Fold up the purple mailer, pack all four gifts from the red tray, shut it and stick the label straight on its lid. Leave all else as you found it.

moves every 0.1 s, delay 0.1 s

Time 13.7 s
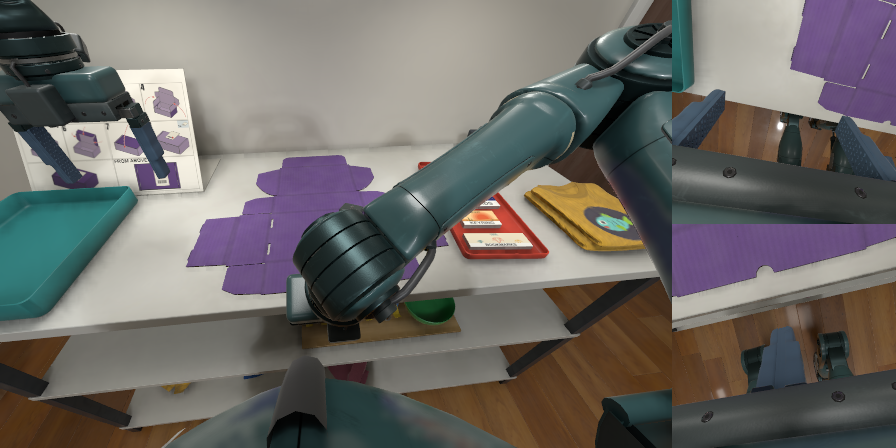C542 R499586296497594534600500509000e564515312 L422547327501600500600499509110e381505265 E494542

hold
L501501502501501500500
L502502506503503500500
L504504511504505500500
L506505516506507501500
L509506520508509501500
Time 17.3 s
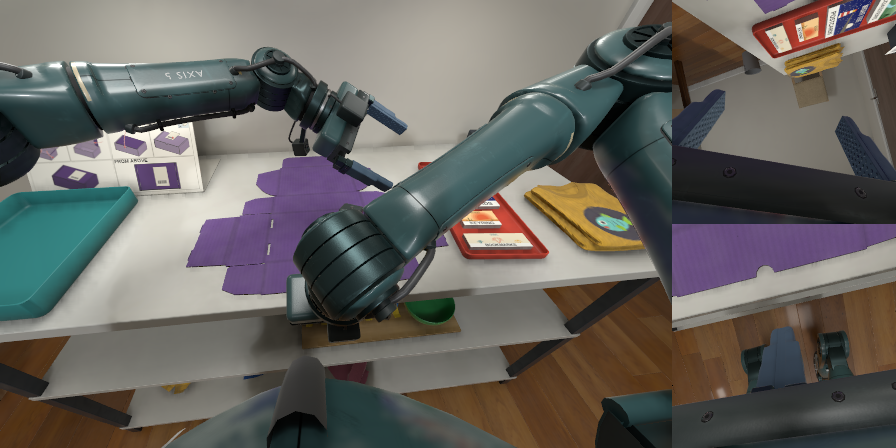C542 R499586296497594534600500509000e564515312 L523551343581558491542454578110e420519301 E494542

L469530506523523525500e510504504
L465528510520522525500e510505504
L464524512517520524500e509504503
L463520513514517523500e508503503
L463516513511515522500e507503502
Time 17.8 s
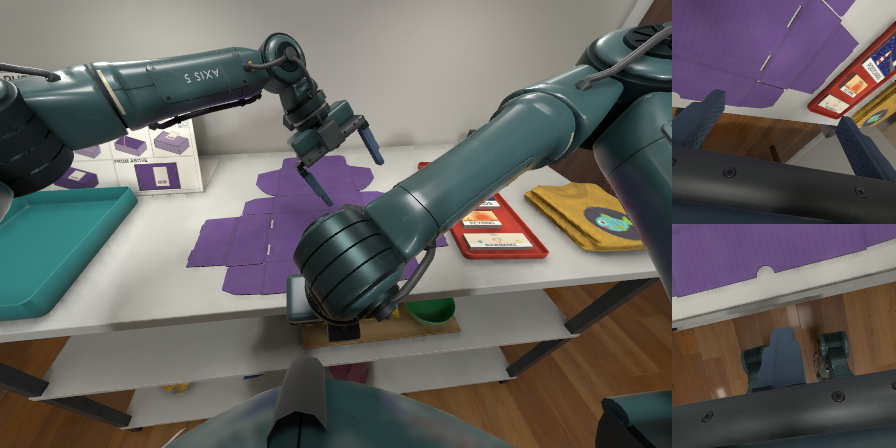C542 R499586296497594534600500509000e564515312 L505565348546588492584460537110e424522302 E494542

L465511513508512521500e508503502
L466508512507510519500e506503502
L469505510505509518500e506502501
L472503509504508516500e505502501
L476502507503506514500e504502501
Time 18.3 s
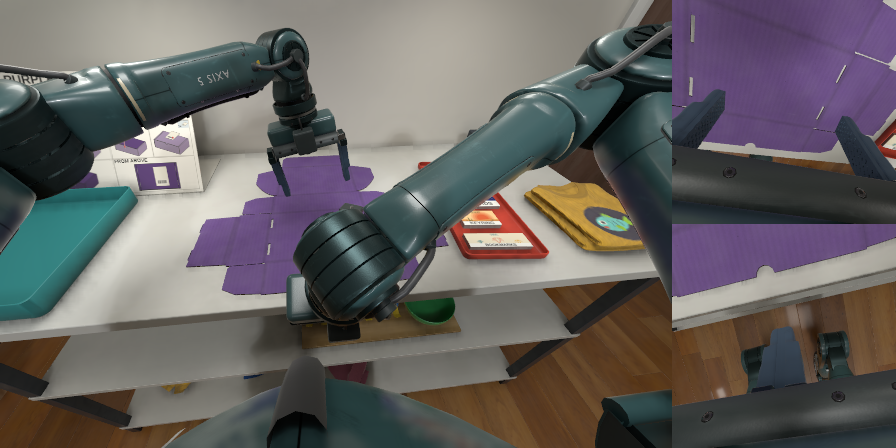C542 R499586296497594534600500509000e564516312 L487569355511599498598489515110e427523303 E494542

L479501506502505511500e503502501
L483499505501504509500e504501501
L487499504501502507500e503501501
L492500502500501505500e502501500
L496500500500501503500
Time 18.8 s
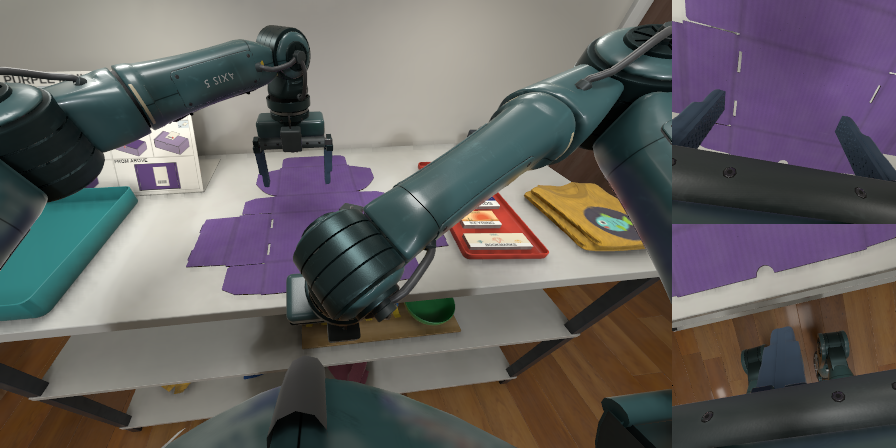C542 R499586296497594534600500509000e564515312 L480569357498600499600502510110e429524304 E494542

L498500500
hold
hold
hold
R500502499 L501508500
R500503499 L500519500
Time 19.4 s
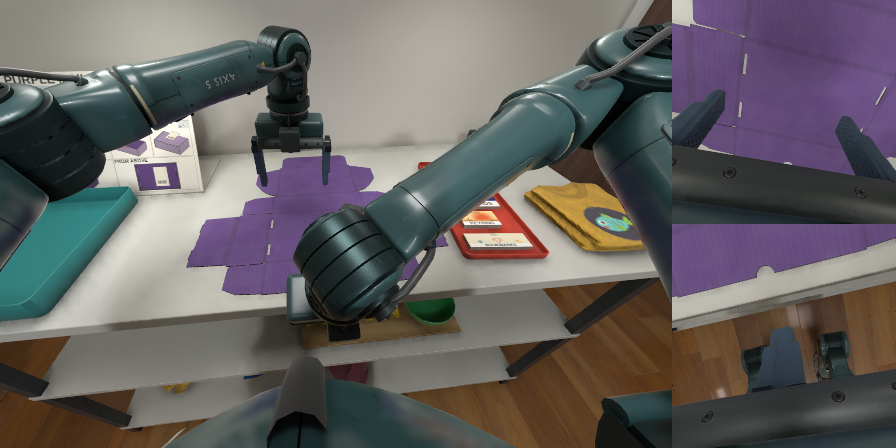C542 R499586296497594534600500509000e564516312 L479569357497600500600503509110e429524304 E494542

R500503499 L500535500
L500544500
L500547499
L499542499
L498534499
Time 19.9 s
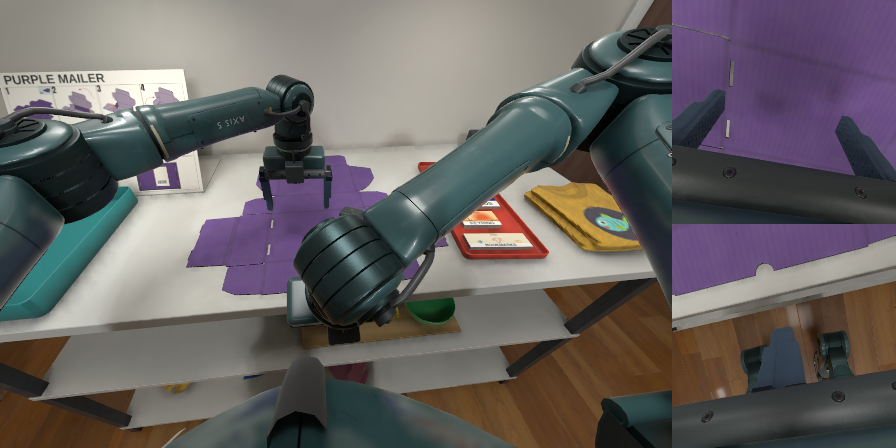C542 R499587296497594534600500509000e564516312 L479589356497600500600503509110e427535305 E494542

L499527499
L499521499
L498518498
L497518495
L495518490
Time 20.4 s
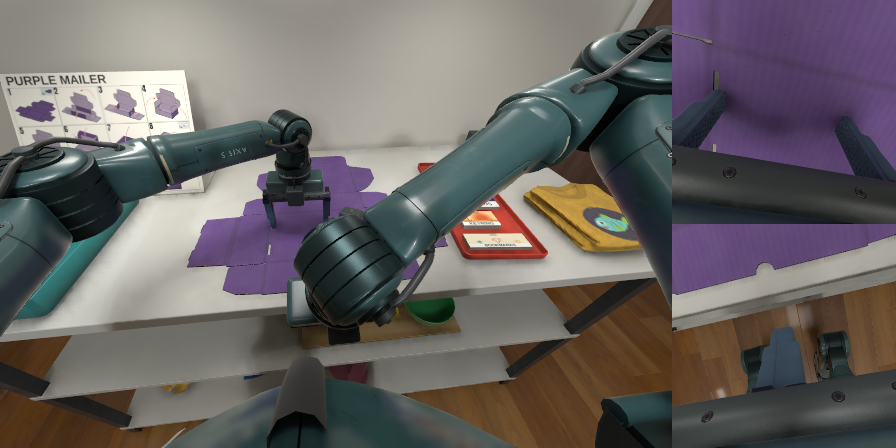C542 R499587296497594534600500509000e564516313 L479597357500600502600499509109e424538305 E494542

L493518484
L492518478
L491518476
L490518476
L490519476
